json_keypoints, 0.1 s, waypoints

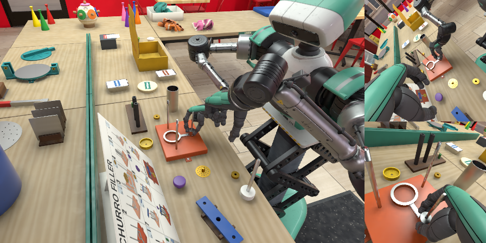R 451 -89 53, 28 17 -94, 53 -85 0, 20, tips 16 28 124, 24 59 126, 7 67 127, -10 41 57, -22 42 51. L 484 218 317, 0 0 -100, -3 100 0, 45, tips 15 -17 124, 23 -77 125, 6 -77 125, -10 -40 66, -21 -39 59. Base. Camera 736 607 690, -26 -74 -62, -95 30 4
{"right": {"points": [417.3, -109.5, 166.1, 440.1, -71.9, 52.6, 461.3, -105.9, 52.7], "thumb": [15.7, 27.8, 124.3], "index": [23.9, 58.9, 125.7], "middle": [6.7, 66.8, 126.8], "ring": [-9.8, 40.9, 57.0], "little": [-21.7, 41.6, 50.9]}, "left": {"points": [484.1, 217.3, 436.8, 483.0, 249.9, 316.9, 484.7, 185.4, 316.7], "thumb": [15.1, -17.1, 124.2], "index": [23.5, -76.8, 125.1], "middle": [6.3, -76.7, 125.1], "ring": [-9.7, -39.9, 66.4], "little": [-20.9, -39.5, 59.3]}, "base": [0.0, 0.0, 0.000]}

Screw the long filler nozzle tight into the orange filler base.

{"right": {"points": [440.3, -126.9, 165.6, 420.7, -82.7, 52.4, 474.2, -93.8, 52.0], "thumb": [15.1, 22.8, 124.5], "index": [23.4, 72.5, 125.5], "middle": [6.7, 71.8, 126.3], "ring": [-9.8, 41.3, 60.6], "little": [-21.7, 41.0, 54.0]}, "left": {"points": [484.1, 216.6, 437.5, 483.0, 249.5, 317.6, 484.7, 184.6, 317.4], "thumb": [15.3, -16.4, 124.0], "index": [23.3, -76.7, 124.9], "middle": [6.0, -77.2, 124.8], "ring": [-9.8, -39.9, 66.5], "little": [-20.7, -39.5, 58.3]}, "base": [0.1, 0.0, 0.000]}
